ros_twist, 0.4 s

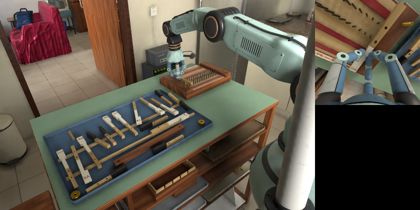R 669 -120 892, -7 -7 -100, 1 100 -7, 7, tips 0 -15 147, 6 8 143, -7 8 144. Base. Camera -159 560 1415, 70 -46 -55, -57 -82 -5

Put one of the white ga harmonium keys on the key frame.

twist: {linear: {x: 0.000, y: 0.000, z: 0.000}, angular: {x: 0.01, y: 0.03, z: 0.02}}
gripper: {position: 0.000}
thumb: {thumb_x: 0.000, thumb_y: -0.004, thumb_z: 0.003}
index: {index_x: 0.002, index_y: 0.004, index_z: 0.004}
middle: {middle_x: -0.001, middle_y: 0.006, middle_z: 0.004}
cmd_vel: {linear: {x: 0.000, y: 0.000}, angular: {z: 0.000}}
